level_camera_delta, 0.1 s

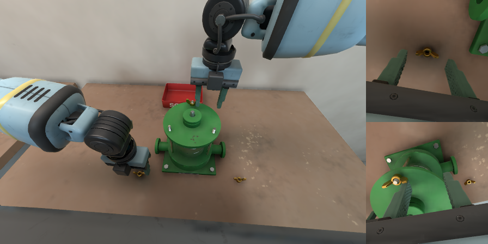R 75 267 297, 0 100 0, 99 0 -12, 52. L -151 435 160, 0 100 0, 99 0 -12, 62. Base. Camera 482, 0 77 64, 100 0 0

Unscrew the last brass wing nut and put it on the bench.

R498500529500502500499 L500500500500500500500 B500500500
